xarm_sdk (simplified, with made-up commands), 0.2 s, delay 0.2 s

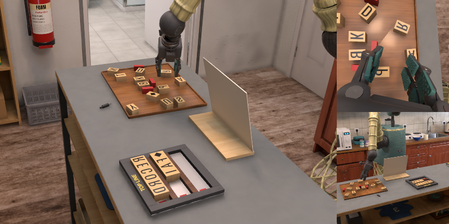R 514 -630 89, -19 -37 -91, -89 46 0, 52. Base. Camera 1303 589 752, -47 -72 -51, -85 53 4
arm.set_servo_cartesian([513.8, -629.7, 89.0, 179.9, -24.6, -117.4])
arm.set_gripper_position(393)
base.move(0.0, 0.0, 0.0)

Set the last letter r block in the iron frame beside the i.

arm.set_servo_cartesian([462.0, -718.3, 79.9, 180.2, -25.1, -121.7])
